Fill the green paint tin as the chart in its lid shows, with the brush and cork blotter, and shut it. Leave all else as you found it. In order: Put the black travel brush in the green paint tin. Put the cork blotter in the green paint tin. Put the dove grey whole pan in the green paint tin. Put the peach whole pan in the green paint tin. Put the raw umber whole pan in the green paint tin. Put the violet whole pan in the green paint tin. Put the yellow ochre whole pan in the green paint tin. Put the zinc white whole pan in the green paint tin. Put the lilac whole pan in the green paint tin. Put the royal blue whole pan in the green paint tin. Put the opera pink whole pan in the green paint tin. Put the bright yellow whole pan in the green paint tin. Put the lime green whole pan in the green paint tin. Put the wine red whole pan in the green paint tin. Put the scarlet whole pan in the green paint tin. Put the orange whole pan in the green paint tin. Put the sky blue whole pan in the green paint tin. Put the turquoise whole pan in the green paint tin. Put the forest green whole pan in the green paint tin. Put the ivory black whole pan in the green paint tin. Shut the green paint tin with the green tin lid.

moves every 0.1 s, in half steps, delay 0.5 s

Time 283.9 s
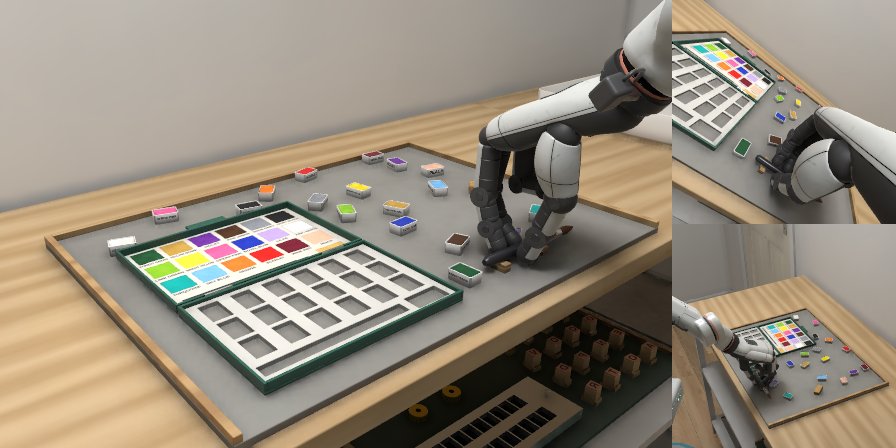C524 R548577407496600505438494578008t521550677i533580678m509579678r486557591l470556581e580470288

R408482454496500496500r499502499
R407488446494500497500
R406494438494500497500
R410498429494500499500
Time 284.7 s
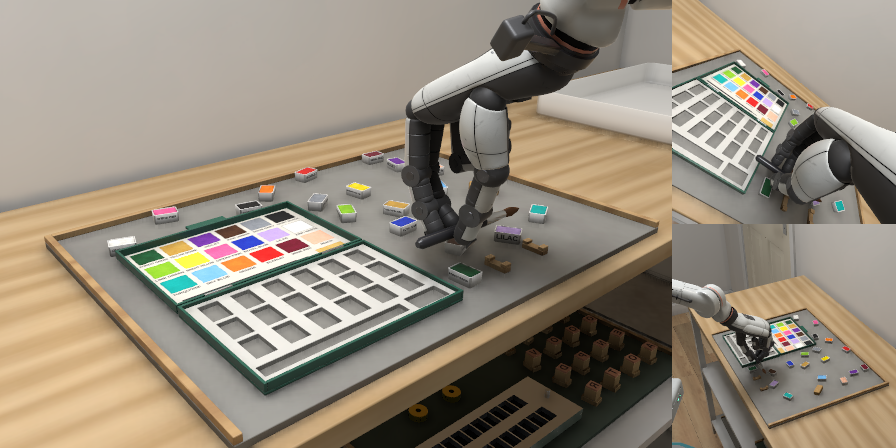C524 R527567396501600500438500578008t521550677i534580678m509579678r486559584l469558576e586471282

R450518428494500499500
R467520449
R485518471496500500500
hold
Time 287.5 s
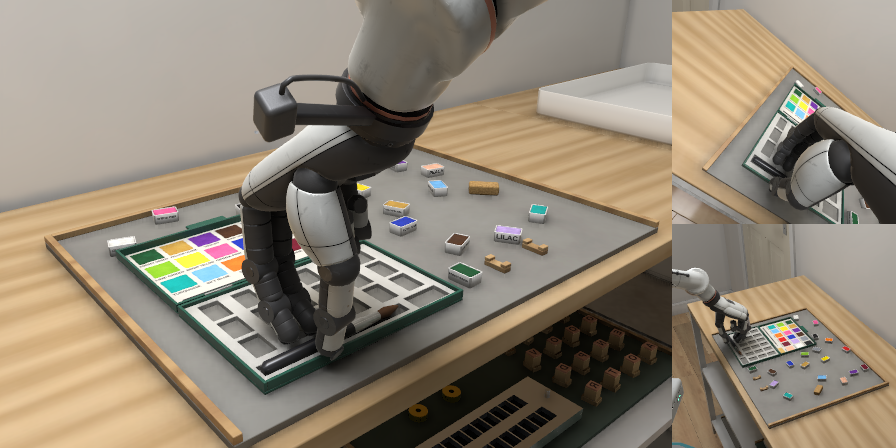C524 R494575363507599492437510577019t521543677i533584677m509585678r486559584l469558576e593471289

Rt500502499i499497499m500499499r500497505l500500504
Rt500502500r500497505l500500504
Rr500499504l500500504
R502498502t500498500i500503500m500503500r500500503
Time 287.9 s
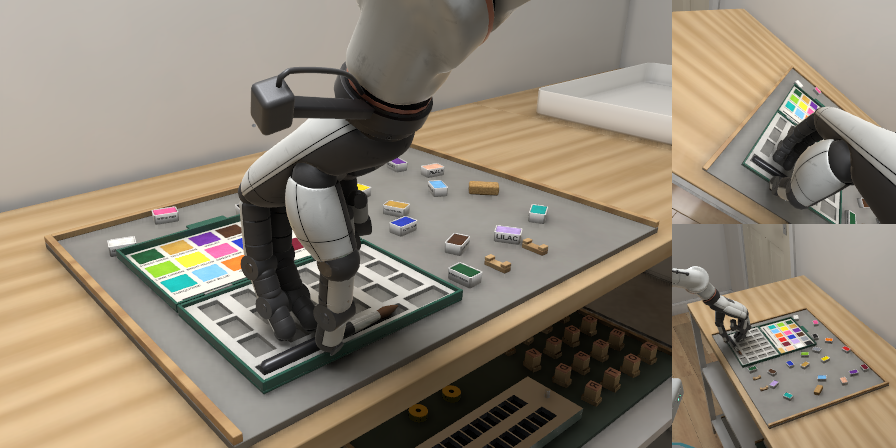C524 R494574363508599492437511577021t521545677i534589679m509587679r486559584l469558576e593471289

R507490509500504502500t500494500i500506500m500507500l500500502
R514482521502510502500r500501502l501499502
R526476546502524502500r500501502
R540476569502536502500
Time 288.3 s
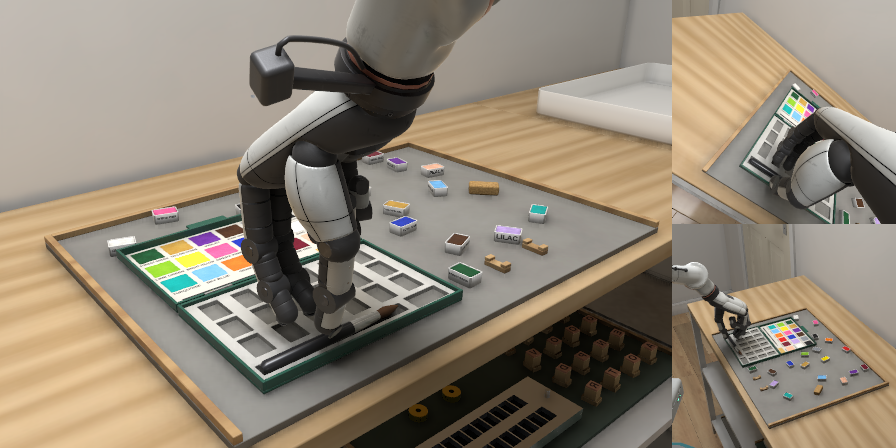C524 R494570363508599492437511577018t521547677i533586678m509586678r486556589l469557580e594471288

R552478586504546502500l501499501
R556482596506552501500
R557486599506552499500
R559490601508554499500
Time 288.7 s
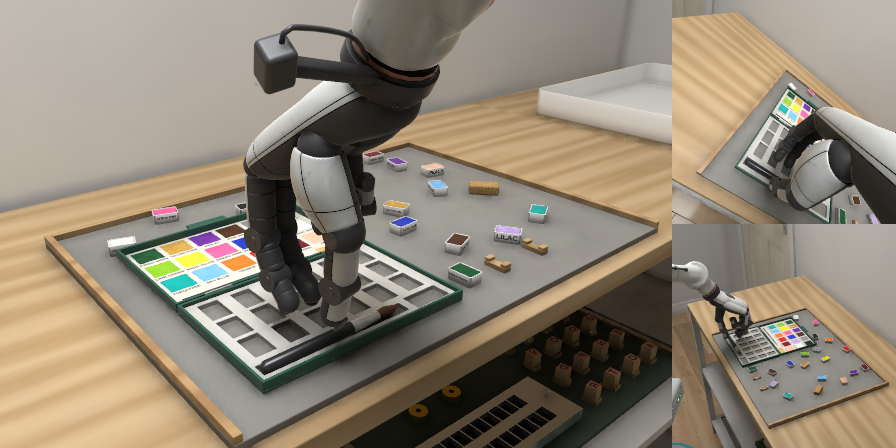C524 R496569365506600493440510579028t521542677i533591678m509592678r486556592l469557583e595471287

R559494601508554499500
R559496601508554497500
R559498599508554497500
R559500599510554497500
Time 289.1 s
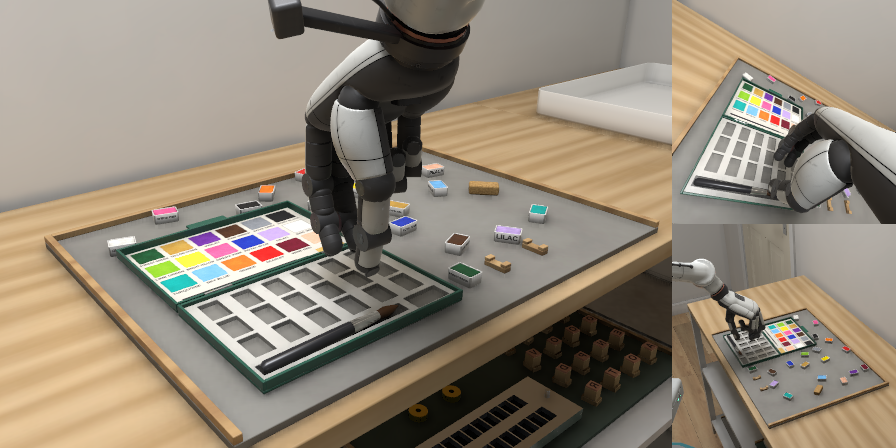C524 R505564382502600493468507594030t521541677i534592678m509593678r486557594l470556584e591471287

R554504594510550495500
R547508582508544495500
R535514561506534495500
R523516538504520496500
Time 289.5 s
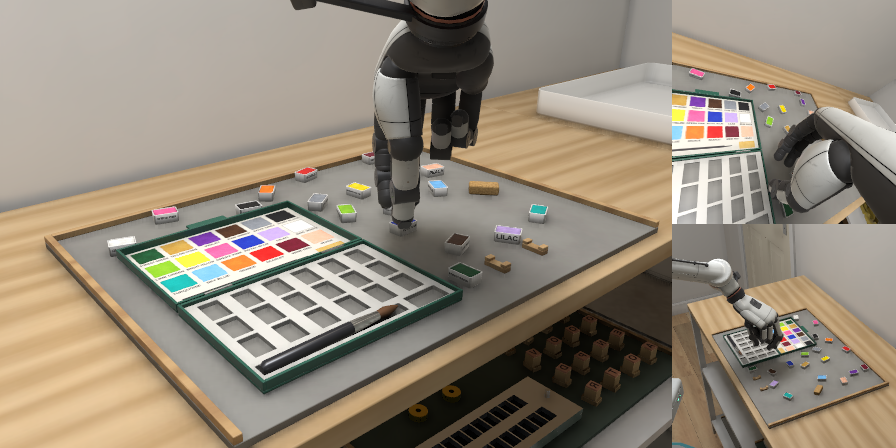C524 R518563404499600496507504600030t521541677i534592678m509593678r486557594l470555584e583469295

R510510517504510498500
hold
hold
hold
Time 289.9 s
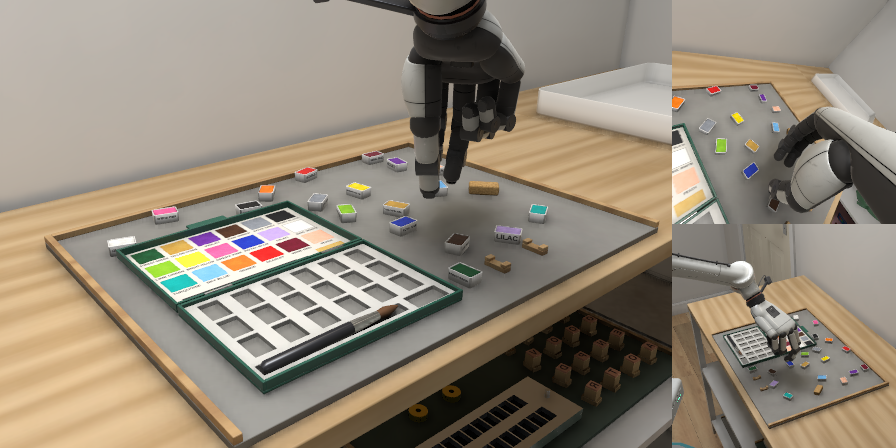C524 R529563424499600500543500590030t521541677i534592678m509593678r486557594l470555584e574470308

hold
hold
R504498498
hold
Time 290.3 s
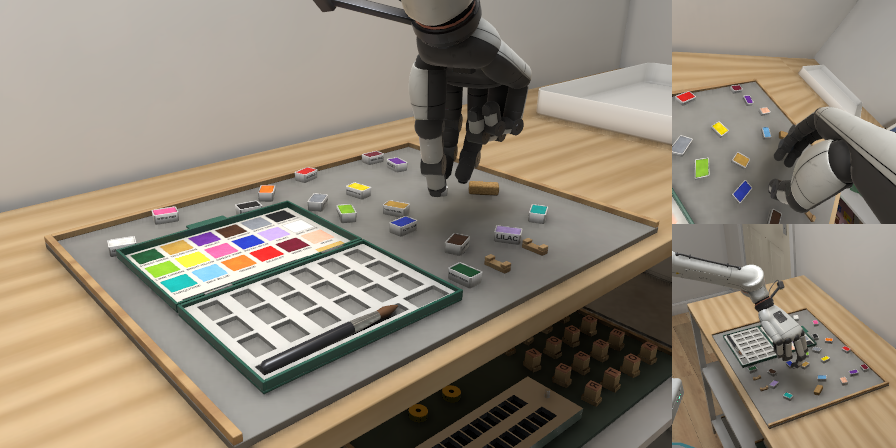C524 R532566430500600502552498585030t521541677i534592678m509593678r486557594l470555584e571471313

R502498498
hold
hold
hold
B505494500
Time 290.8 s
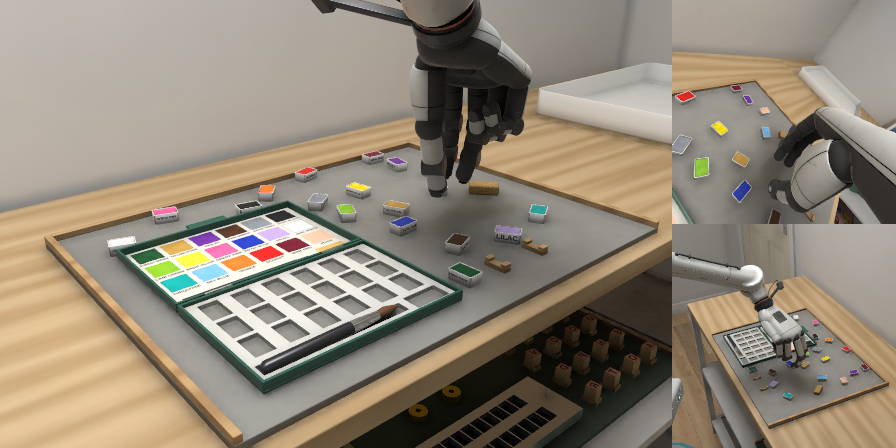C524 R533566430501600502552498585030t521541677i534592678m509593678r486557594l470555584e571471313

B514483500
B524470500
B530462499
B533458499
B532460500
B528466500
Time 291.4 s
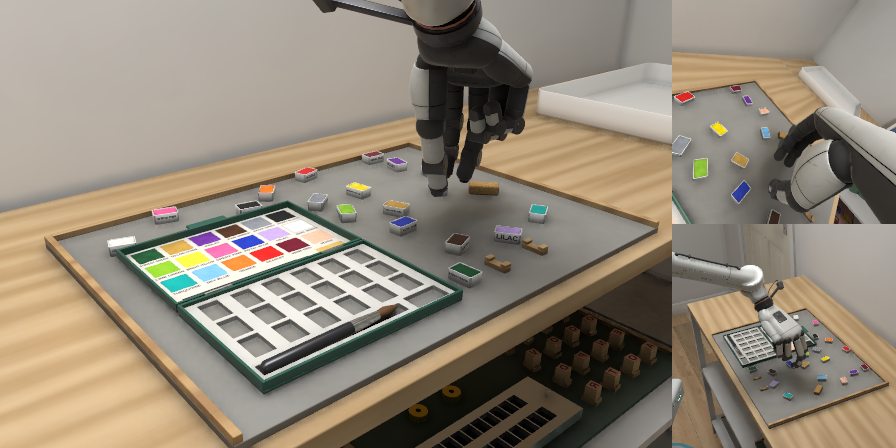C524 R533565431501600503552497585030t521541677i534592678m509593678r486557594l470555584e572471313

B520476500
B509489500
hold
hold
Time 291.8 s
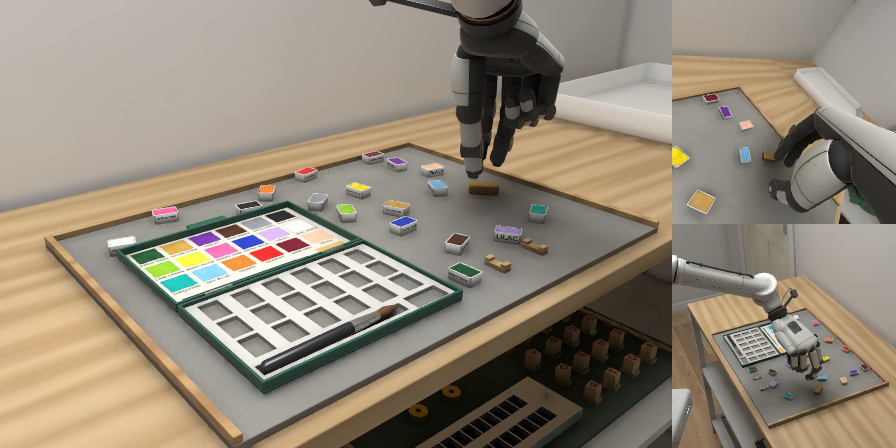C524 R548566447501600503552498585030t521541677i534592678m509593678r486557594l470555584e584471328

hold
hold
hold
hold
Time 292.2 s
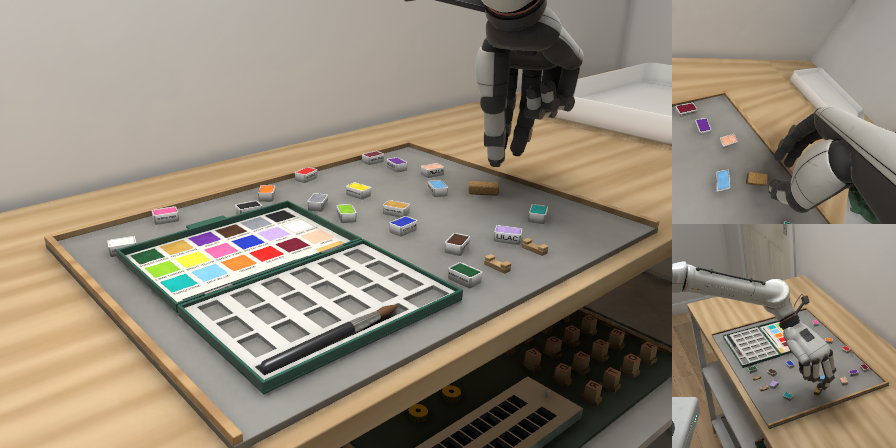C524 R555566456500600502552498585030t521541677i534592678m509593678r486557594l470555584e593471339

R502538498500498500500
R502572498t500502500i500498500m500498500
R502564498t500504499i500499500m500499500r500500499
R502528500t501506499i500498500m500498500r500500496l500501497
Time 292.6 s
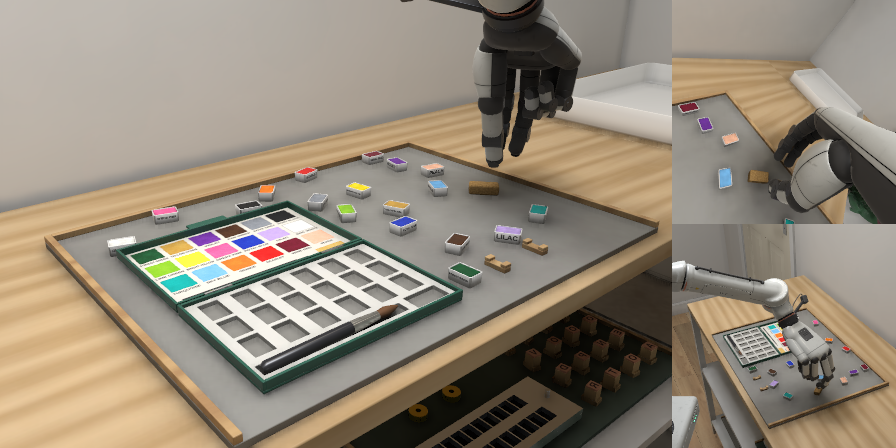C524 R554566455501600502552498585030t521541677i534592678m509593678r486557594l470555584e593471338

Rt500505500i500496500m500496500r500500501l500500501
Rm500491500r500500501l500500501
R502498498t500502500i500495500m500495500
Rt500504500i500495500m500495500
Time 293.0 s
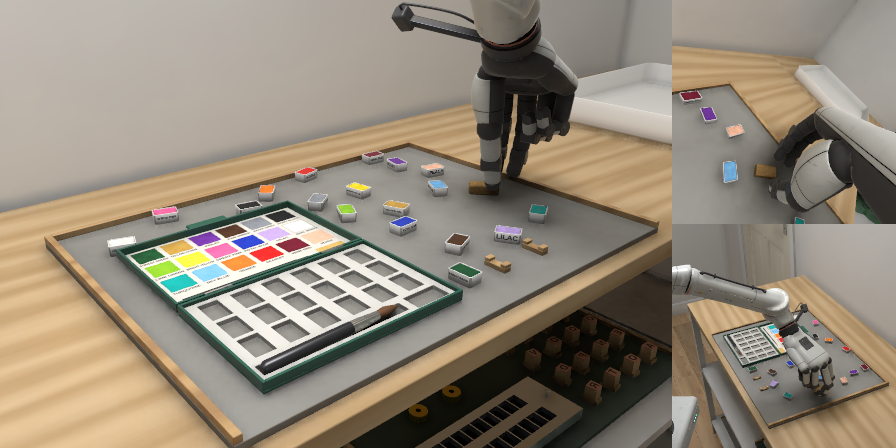C524 R555575455501600502551498586028t521542677i534591678m509592678r486557594l470555584e591472341

Rt500504500i500495500m500497500
Rt500499500i500499500m501500500
Rt500503499i499498499m500500499r500500498l501500499
Rm500500499r500500496l501500496
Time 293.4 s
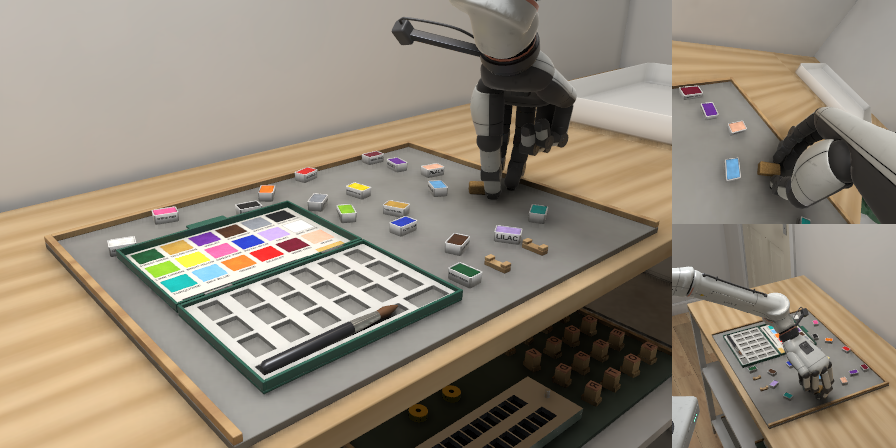C524 R555577455501600502551498586018t521547677i534587678m509586678r486557594l470556584e591472342

R502494500t501506498i500497499m499497499r500500496
R502488500t501505499m500498500r500500496l501500496
R502478500i500496499r500500496l500501496
R499472494500498500500r500501496
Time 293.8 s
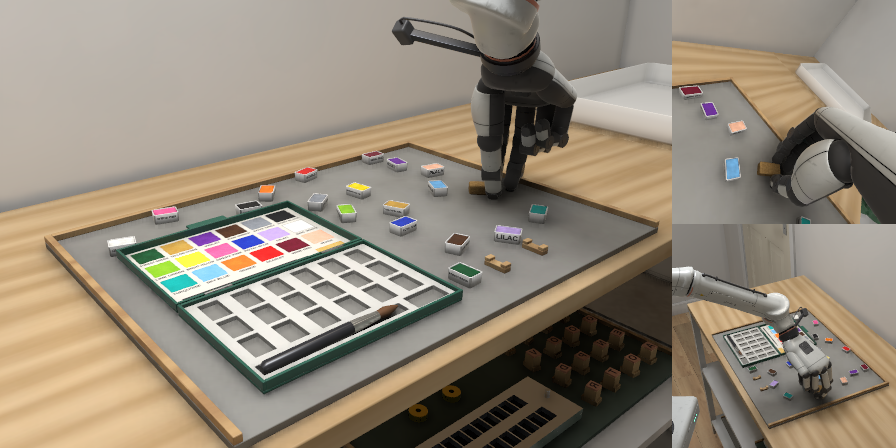C524 R555577455501600502551498586015t521548677i534585679m509583678r486557594l470556585e591472342

R490466473498492496500r500501497l500501497
R477464448497482492500m500499500r500502498l500501498
R465468419499472488500
R455476398497466486500r499502498
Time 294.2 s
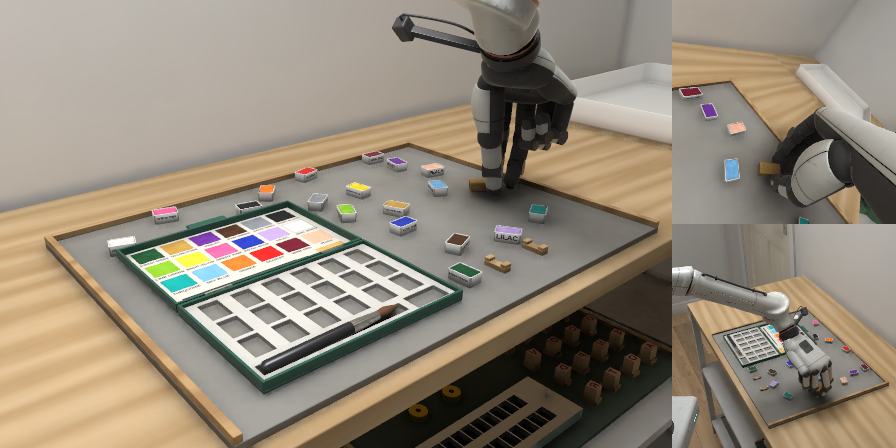C524 R555576455501600502551498586012t521549676i534585678m509581677r486557590l470556581e591472341

R450484386497464486500
R450488384497462486500
R449494380499462484500
R450496382499462484500
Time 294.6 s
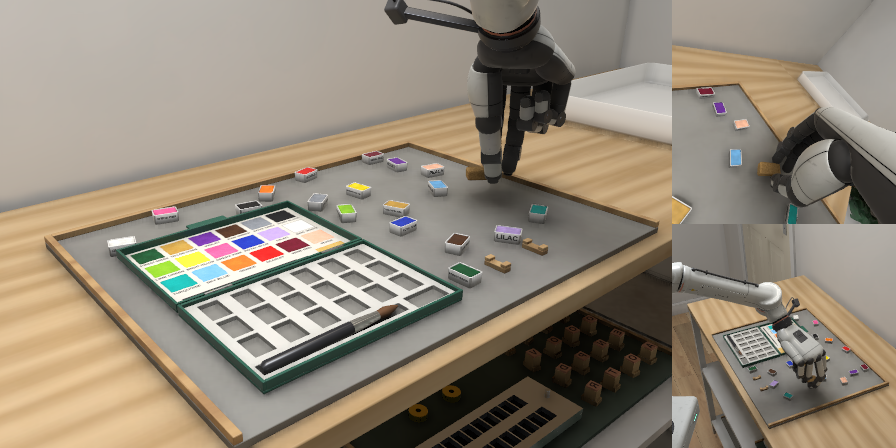C524 R551569448504600502543496590012t521549676i534585678m509581677r486558585l469557576e594471336

R450500382499460486500
R452504384499462486500
R454510390499464486500
R457514397499466488500
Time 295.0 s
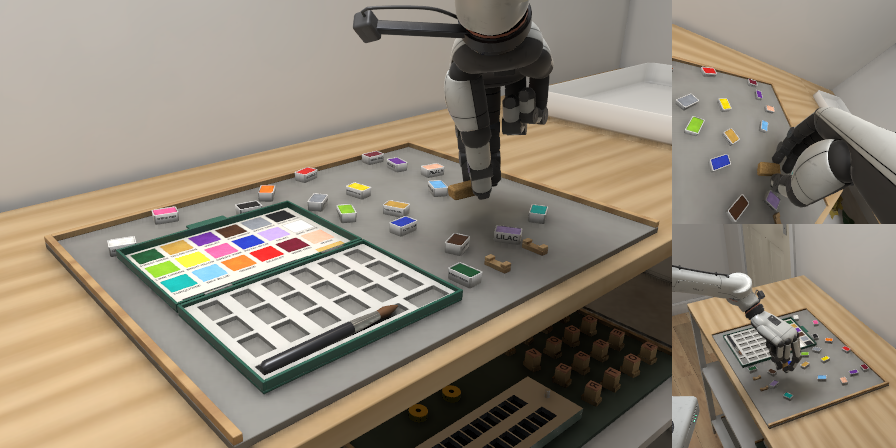C524 R541565424515599505516493598012t521549676i534585678m509580677r486559584l469558576e602469323

R469518426499476492500
R482518455498486496500
R494512480
R499504494
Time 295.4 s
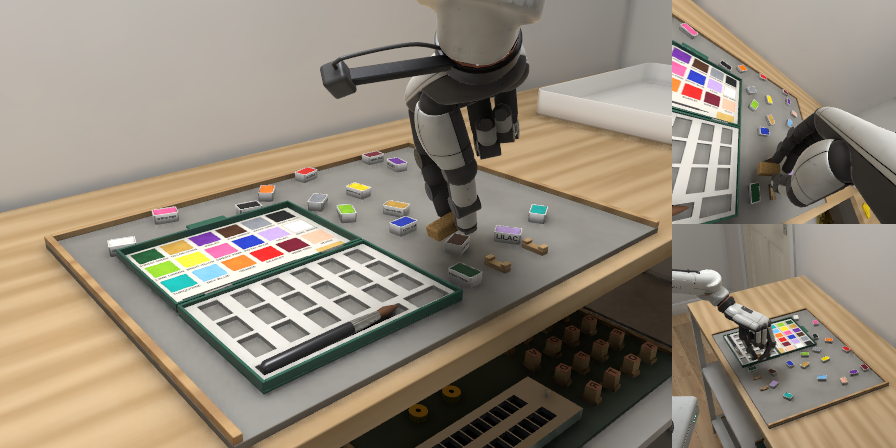C524 R530565399525596513487490599012t521549676i534585678m509580677r486559584l469558576e612470319

R500500500498500502500
hold
R502498500
Rt502504499i499495499
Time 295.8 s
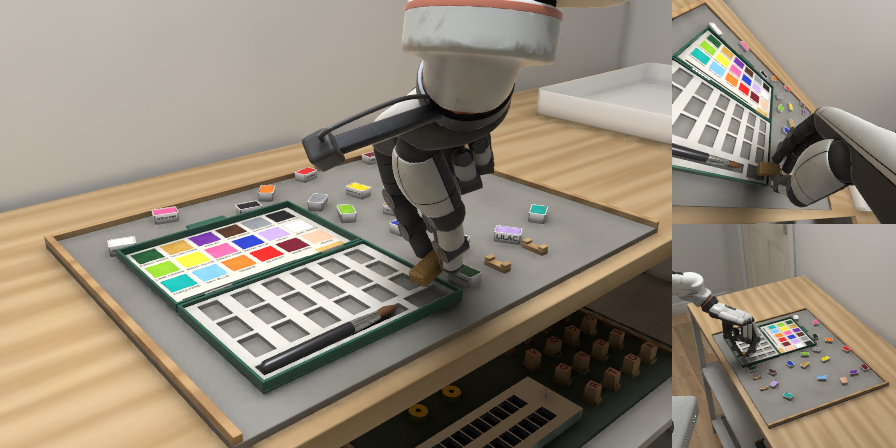C524 R524569385528594519471490595012t521549676i534585678m509580677r486559584l469558576e613470322

R506504499503506510500
R508510499506512518500
R508518499503510514500
R504524500
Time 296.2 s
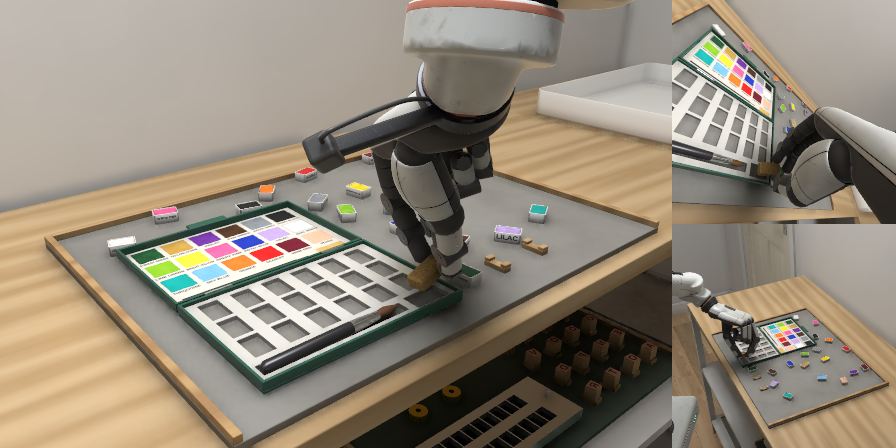C524 R524569385527594518471490595012t521549676i534585678m509580677r486559584l469558576e614470322

R500518500
R498506500
R496500500
R498500500t501503499i499497499
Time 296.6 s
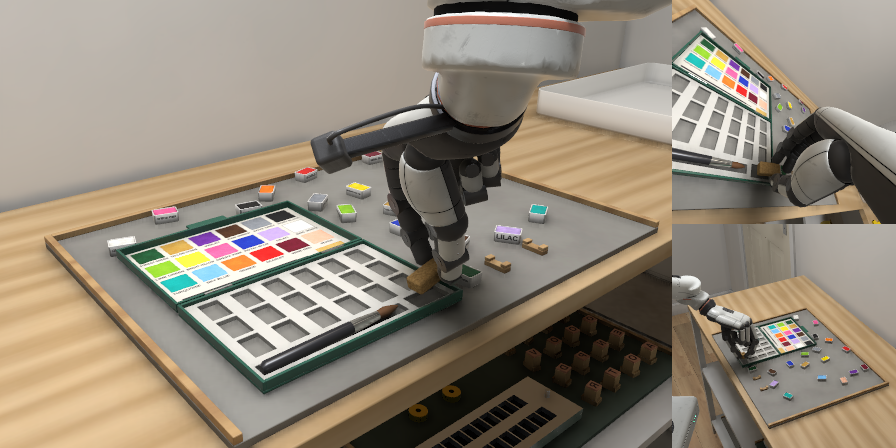C524 R524571385521596519477486596012t522549676i534585679m509580677r486559584l469558576e616471321

R500500500t500501500i500499500
R500502498t500499500i500501500m500501500
Rt500498500i500501500m500502500
R502500500t501498500i500502500m500503500
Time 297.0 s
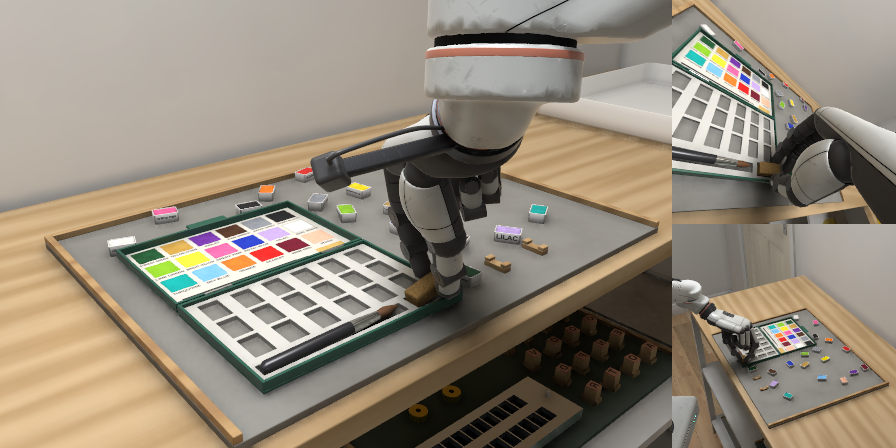C524 R524574385520596519478486597012t522549676i534585679m509580677r486559584l469558576e614470322

Rt501497500i500502500m500503500
Ri500503500
Rt500499500i500501499m500504500r500498504l501498503
Rm500503501r500497505l501497504
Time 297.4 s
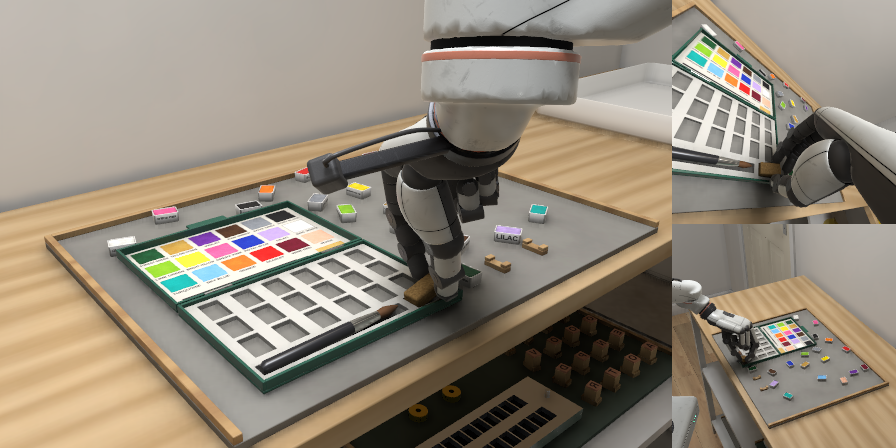C524 R523574384520596519478486597013t521549677i534586679m509580677r486559584l469558576e613470322

R502492500m500503501r500497505l501498504
R502486500r500499504l501499503
R500478500i499499500r500500503l501500503
R502474500r500500503
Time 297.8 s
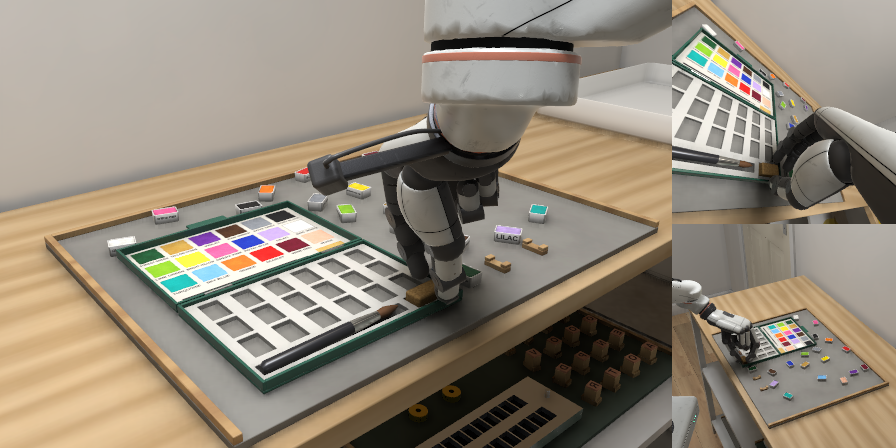C524 R523574384520596519478486597019t522545677i534589679m509584677r486559584l469558576e613470322

R502482500r500500503l500500502
Rr500501502l500500502
Rl500501502
Rr500501501
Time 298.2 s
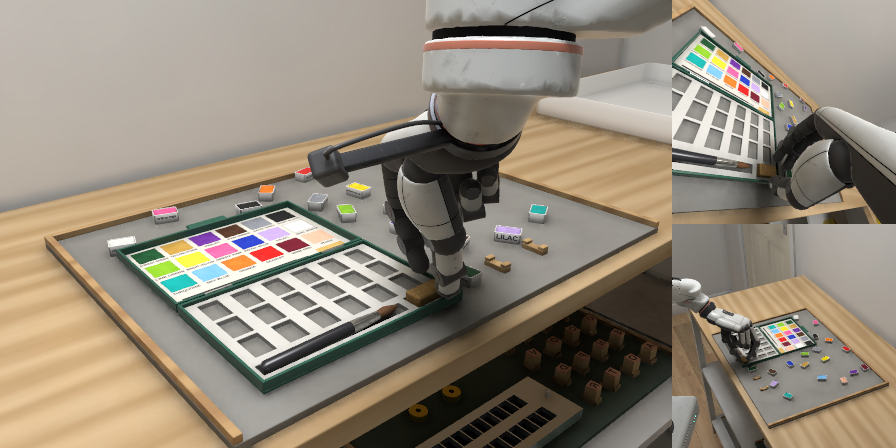C524 R524572384520596519478486597021t522546677i534588678m509587678r486556590l470555581e614470322

hold
hold
R497490512500496502500t499495500i500505500m500505500
R490480529498492504500
R477478558494482505500
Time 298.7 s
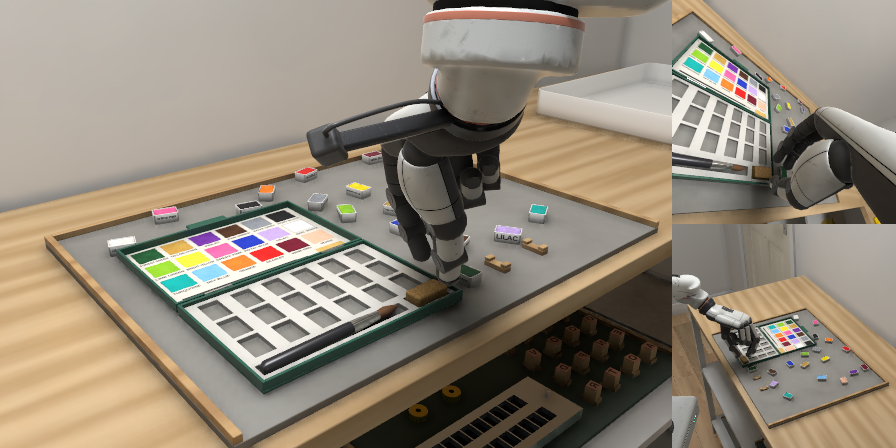C524 R523569384520596519478486597020t522546677i533587678m509587678r486557594l470555585e616471321

R467482583493472507500
R461490602491468509500
R457494608491466511500
R459496604493466511500
R464496593495470510500
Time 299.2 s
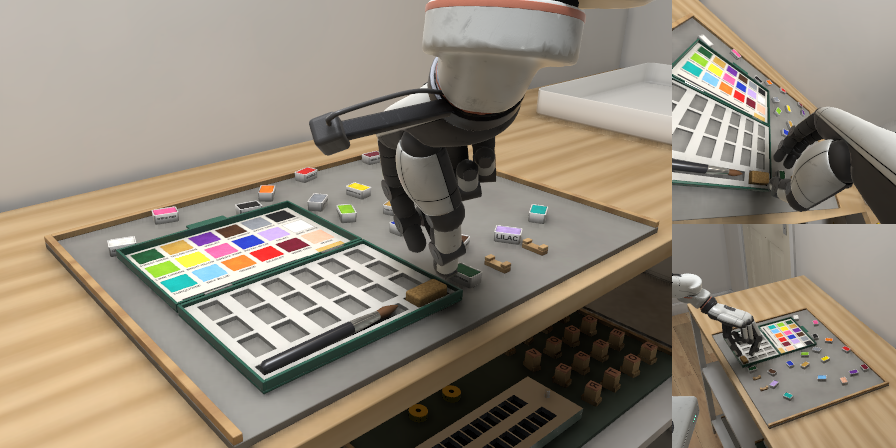C524 R522568387519596519475486596027t521542677i533591678m509591678r486557594l470556585e617471320

R469498581497476510500
R472500573497478508500
R478502564497480506500
R477502562497482506500
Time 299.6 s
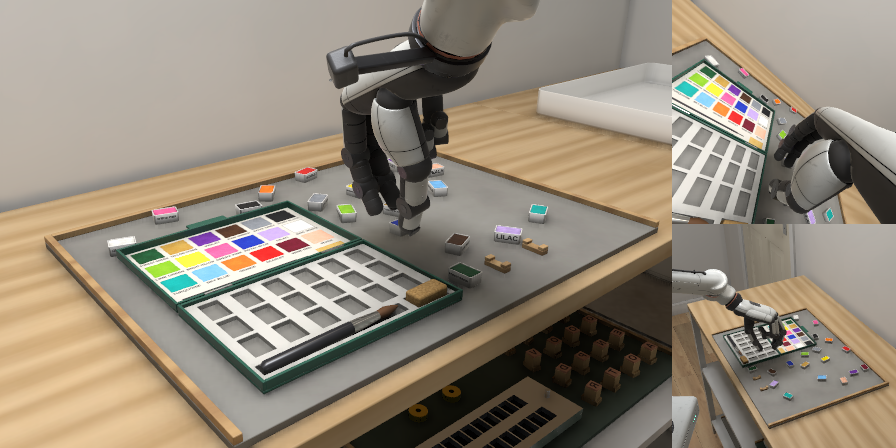C524 R514566407511598514455493589030t521541677i533592678m509592678r486557594l470556585e609470320

R477506560497482506500
R477508560494482505500
R475512562494480505500
R475514560494480505500
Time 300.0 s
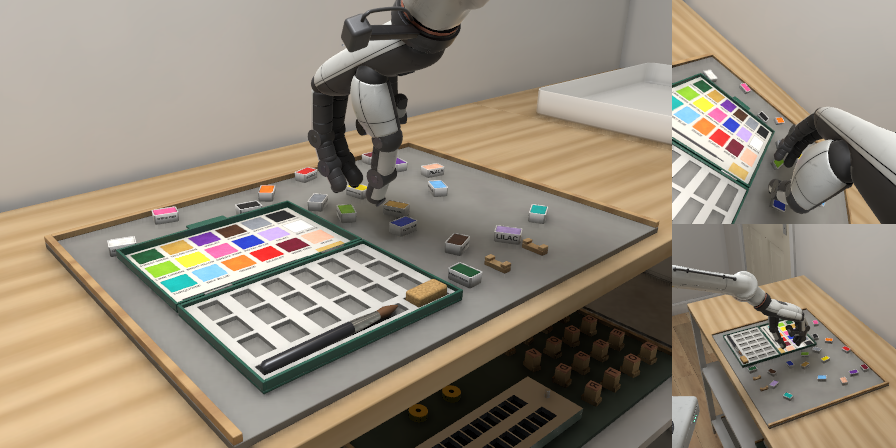C524 R506566425504599510438495578030t521541677i533592678m509592678r486557594l470556585e598470328

R480516548494484505500
R487516529496490502500
R495510510
hold
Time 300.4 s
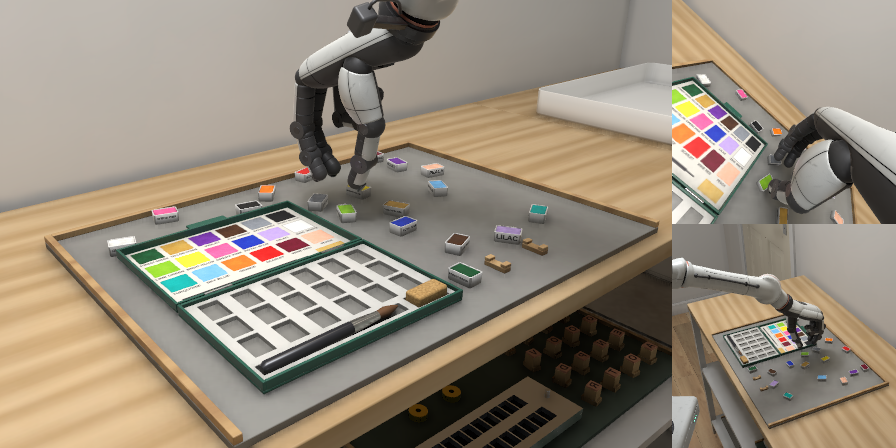C524 R501567438501600506428497569030t521541677i533592678m509592678r486557594l470556585e590471339

R502498498
hold
R502502498
R502516498500500502500
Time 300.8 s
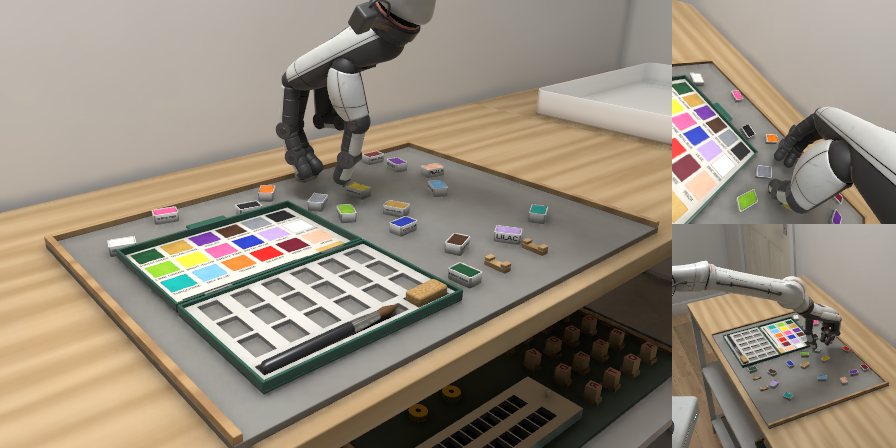C524 R496570448499600502420498561030t521541677i533592678m509592678r486557594l470556585e583476351

R502528498t500502500i500498500m500498500
R502528498t501505500i500499500r500500499l500500499
R502518498t500503500i500499500r500499500l501500500
R502508498502498500500t500505500i500494500m500495500
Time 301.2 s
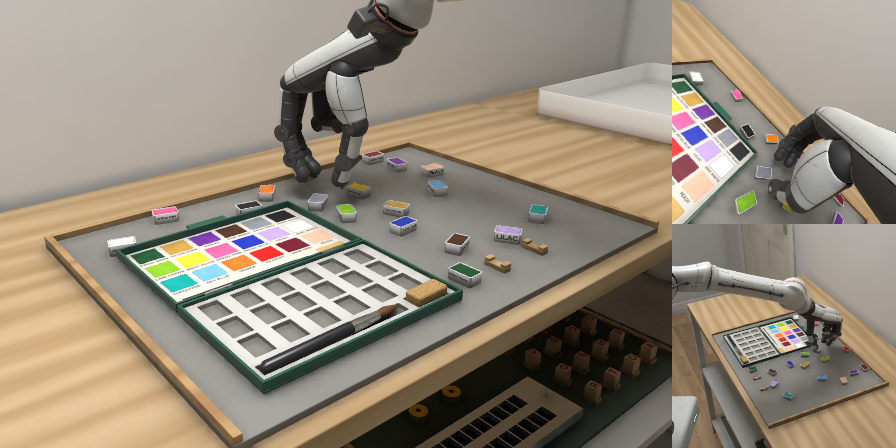C524 R496571449499600501420498560030t521541677i533592678m509592678r486557594l470556585e582476352

Rt500504500i500490500m500495500
Ri500495500m500495500
Rt500505500i500495500m500495500r500501500
Rt500502500i500499500m500499500
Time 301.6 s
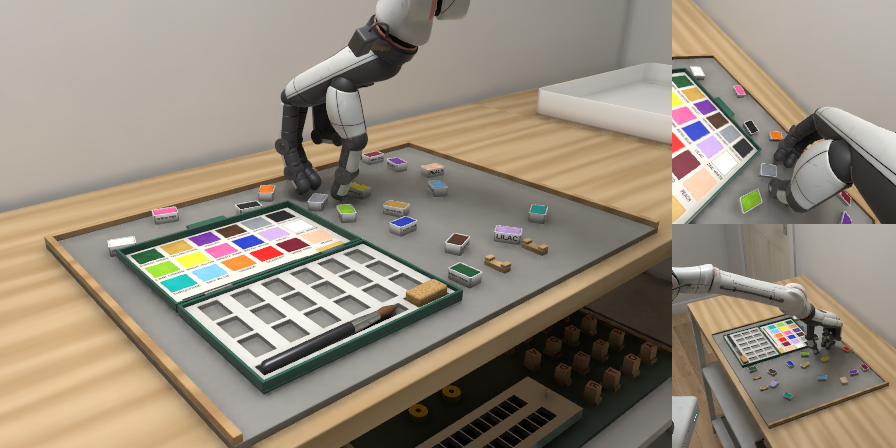C524 R495576449498600501420498560027t521542677i533591678m509591678r486557594l470556585e582476353

Rt500505498i500497499m500499499r500501497l500500497
Rr500500496l500500496
Rt501507498i499495499m500497499r500500496
R502492498m500498500r500500496l501501496
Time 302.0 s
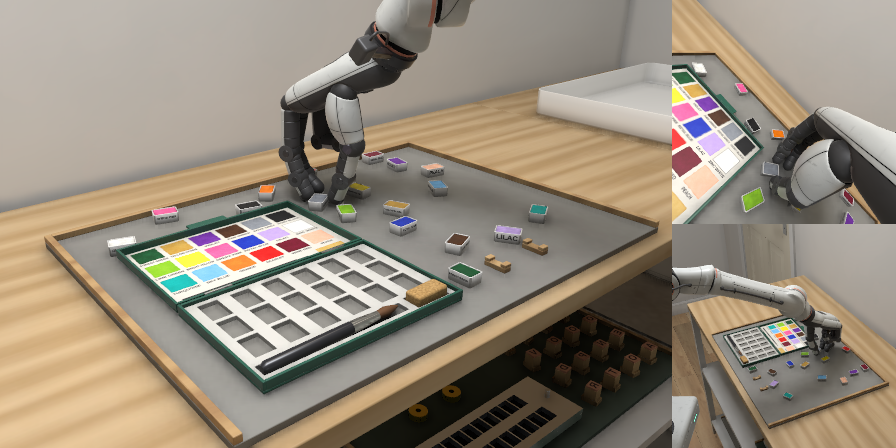C524 R495577449498600502419497559017t521546677i533584678m509586678r486557594l470556585e582477353

R502486498t501505499r500500496
R502478500r500500496l500501497
R504472496r500501497l500501497
R504464476504488500500
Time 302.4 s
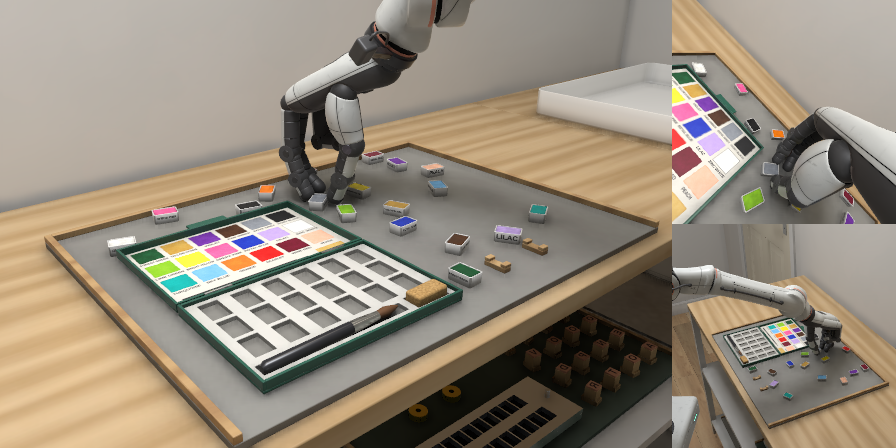C524 R495578449498600502419497559014t521548676i534584678m509584677r486557592l470556582e581477353

R504458449510472499500i499494498r499502498
R505464425514458499500
R508474409516450499500
R510486405518448500500
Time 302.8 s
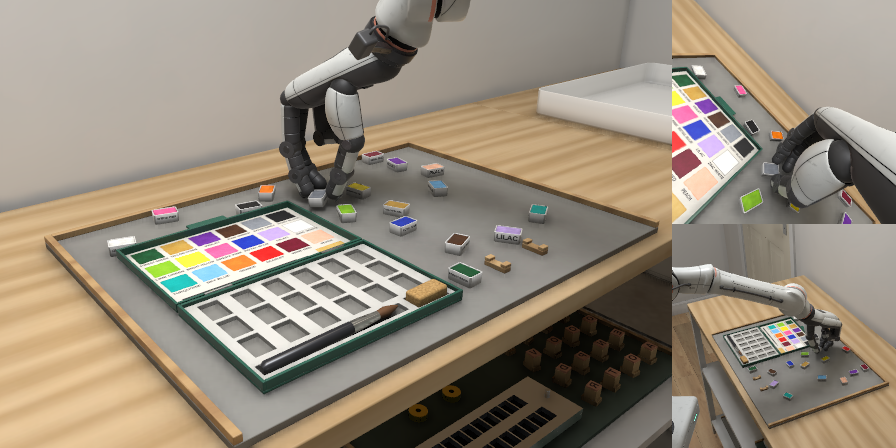C524 R495575449498600502419497559012t521549676i534584679m509582677r486557587l470557578e582476352

R510492405516448503500
R510498407514450503500
R510502409514450505500
R510506413513450507500
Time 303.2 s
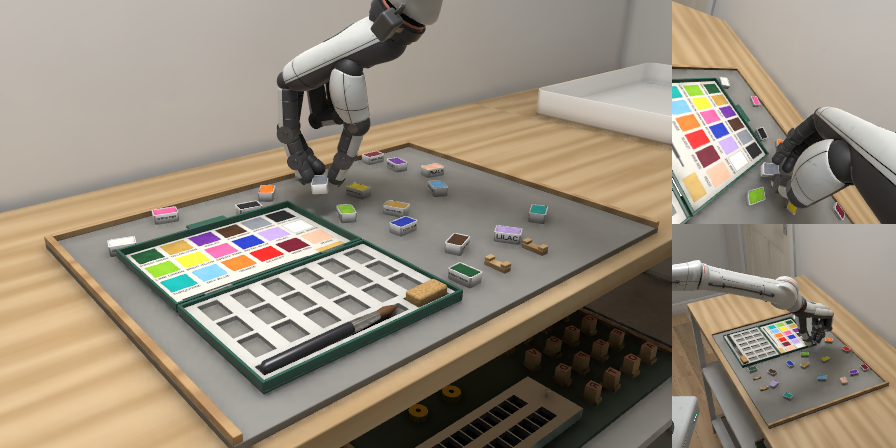C524 R496568440498600509410494543012t521549676i534583679m509582677r486559584l470558576e587473345

R511512423509456507500
R509518443505468506500t502505499
R505520465502480504500
R503512486500490502500
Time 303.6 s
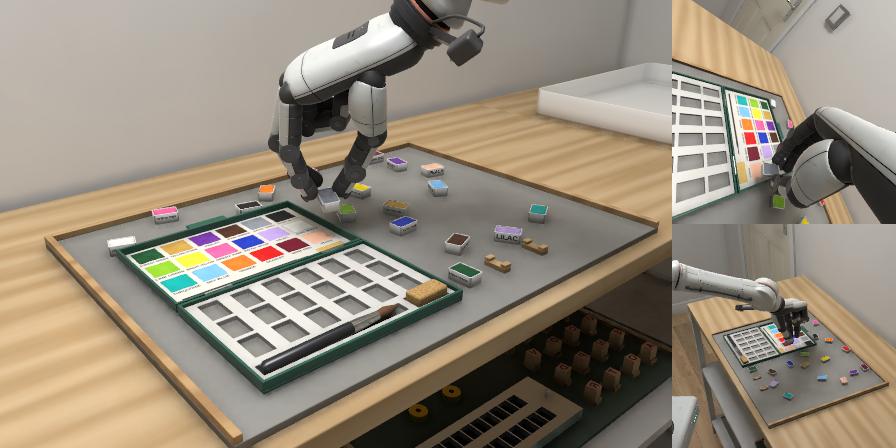C524 R497566420491597522401490505013t521548676i534583679m509582677r486559584l470558576e595470333

hold
R502500498
hold
R502500500498500500500
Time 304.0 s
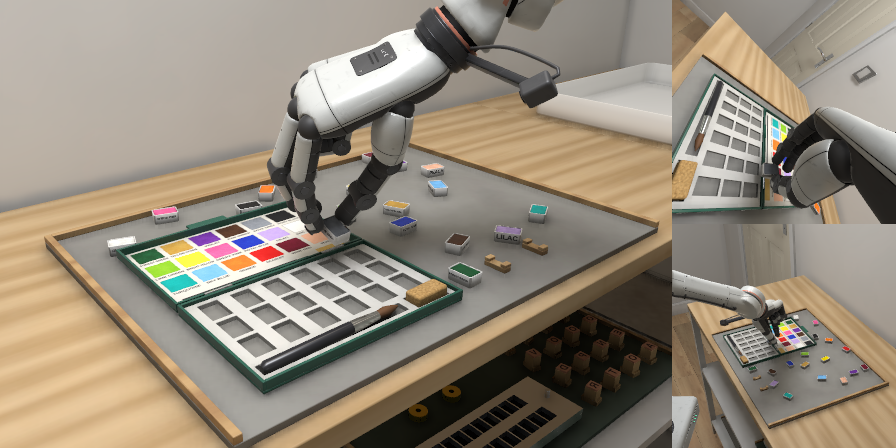C524 R498568405479594527405487473013t521548676i534583679m509582677r486559584l470558576e600469326

hold
R502506502496502500500
R500520502488504499500
R500526502488504499500
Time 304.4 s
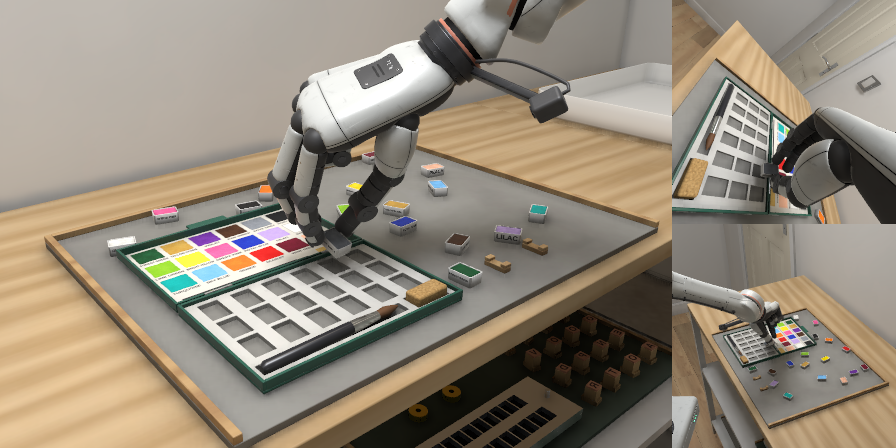C524 R498569403477594526406486469013t521548676i534583679m509582677r486559584l470558576e600469326

R500516498
R501502494
R503500494
R504500496t501503500i500497499
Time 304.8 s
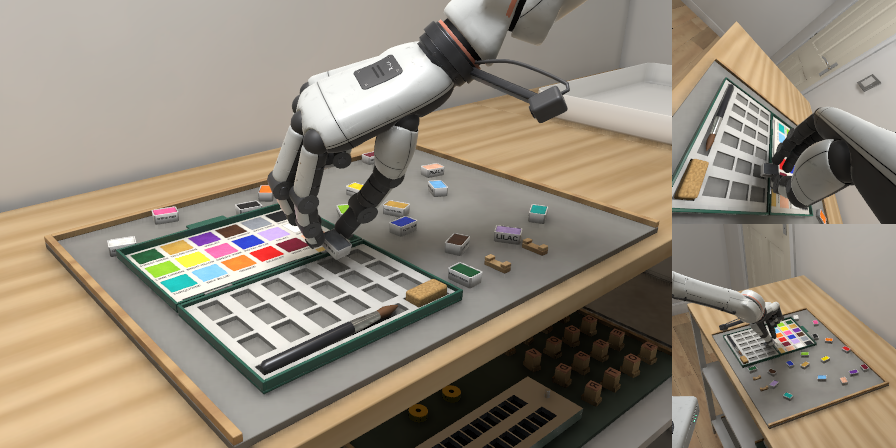C524 R498570403477594525406485470013t521548676i534583679m509582677r486559584l470558576e599469327

R504500498t499500500i500499500
Rt500499500i500501500m500501500
Rt500498500i500502500m500502500
Rt501498500i500503500m500503500
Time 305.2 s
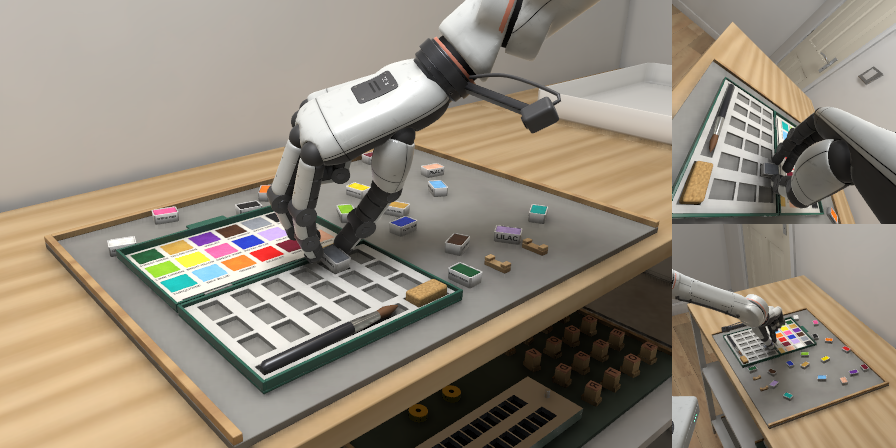C524 R498574402478596520405484472013t521548676i534583679m509582677r486559584l470558576e597470330

Rt501498500m500503500
Ri500503500m500503500r500500501l500500501
hold
hold
